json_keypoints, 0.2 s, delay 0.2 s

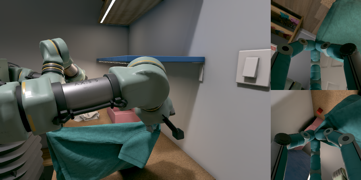R 661 -270 212, 38 73 -57, -93 31 -22, 1, tips 0 -9 144, 7 3 143, -8 4 143. L 360 -277 212, 0 -55 -84, 47 74 -49, 0, tips 0 7 143, 7 -4 143, -6 -5 143. Base. Camera 485 -735 385, 22 96 -17, 97 -23 1
{"right": {"points": [615.8, -357.3, 279.8, 671.0, -273.0, 213.9, 651.2, -266.4, 209.3], "thumb": [0.0, -9.3, 144.2], "index": [7.3, 3.0, 143.3], "middle": [-8.0, 3.6, 143.5]}, "left": {"points": [360.1, -211.4, 312.4, 364.5, -269.9, 207.2, 355.2, -284.7, 217.0], "thumb": [0.0, 7.2, 143.0], "index": [7.3, -3.9, 143.3], "middle": [-6.5, -4.7, 143.1]}, "base": [0.0, 0.0, 0.000]}

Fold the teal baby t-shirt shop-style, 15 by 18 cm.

{"right": {"points": [619.8, -379.3, 326.1, 678.4, -293.7, 263.7, 648.8, -284.0, 257.2], "thumb": [0.0, 7.1, 134.1], "index": [-14.5, -8.7, 126.5], "middle": [14.6, -8.4, 126.6]}, "left": {"points": [362.5, -223.3, 357.8, 370.0, -283.3, 253.0, 355.5, -305.3, 269.1], "thumb": [0.0, -8.6, 133.0], "index": [-13.5, 7.6, 127.3], "middle": [14.6, 8.2, 126.1]}, "base": [0.1, -0.1, 0.000]}
